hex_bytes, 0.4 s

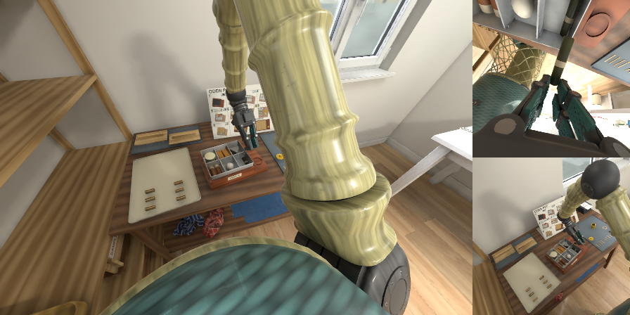R 68 450 514, 30 70 -64, 91 -2 41, 16. Head -33 46. Camera 652, 0 72 70, 100 0 0

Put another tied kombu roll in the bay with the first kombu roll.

95961D85F80F78D7F0DF1800800
